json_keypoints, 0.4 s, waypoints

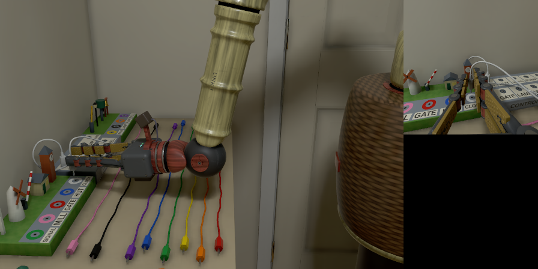R 754 199 81, 99 -4 -11, -4 -100 1, 13. Base. Camera 342 902 433, 19 -91 -36, -98 -20 -1
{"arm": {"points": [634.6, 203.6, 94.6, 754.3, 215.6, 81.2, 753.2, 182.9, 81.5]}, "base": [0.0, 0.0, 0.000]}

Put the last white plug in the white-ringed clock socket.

{"arm": {"points": [633.1, 202.5, 85.9, 752.6, 208.2, 72.6, 751.9, 188.0, 72.7]}, "base": [0.2, 0.0, 0.000]}
